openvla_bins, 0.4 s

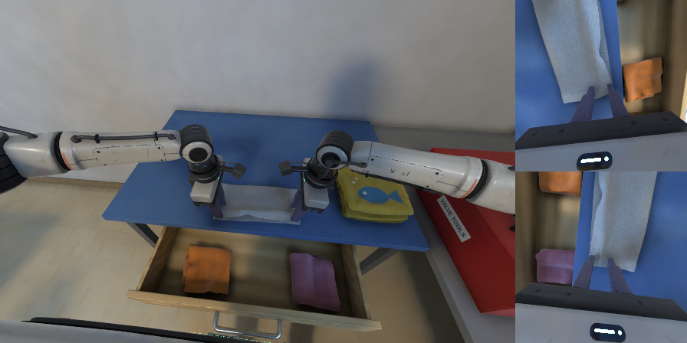R 112 119 584, -15 62 77, 10 -76 64, 33. L -113 110 592, 4 64 77, -10 76 -64, 32. Base. Head 6 49. Camera 1318, 0 -66 -75

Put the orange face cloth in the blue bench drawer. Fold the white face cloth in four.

128 129 127 127 129 128 66 128 129 127 127 127 129 63 128 128 128 128 128
